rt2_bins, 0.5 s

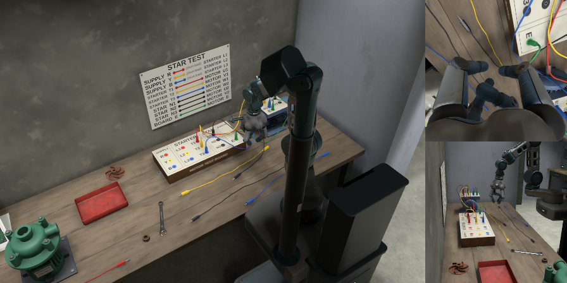R 479 -73 915, 9 -6 -99, 44 -89 10, 0, tips 0 -35 157, 20 0 157, 0 -24 98, -20 0 157. Base. Camera -532 624 2006, 67 -32 -67, -49 -87 -7

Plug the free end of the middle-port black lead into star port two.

0 85 189 76 138 142 103 255 128 128 128 128 128 128 128 128 128 128 128 128 128 128 128
